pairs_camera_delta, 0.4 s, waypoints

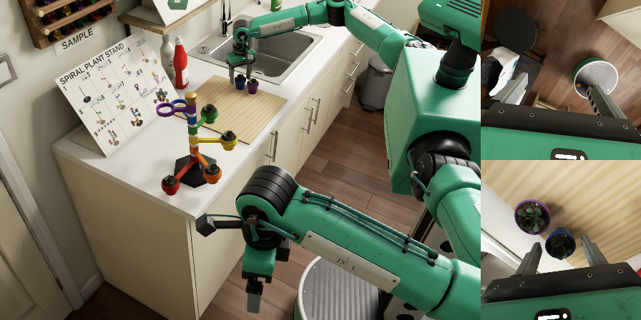R -1 -341 1706, -3 73 69, -87 32 -38, 68. L 33 204 723, -2 73 69, 18 -67 72, 110. Base. Camera 979, 3 -73 -69

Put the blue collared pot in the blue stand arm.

R: position x=+0 y=+0 z=+0 grip=-22 | L: position x=+0 y=+0 z=+0 rotation rx=+0.0 ry=-0.1 rz=+0.0
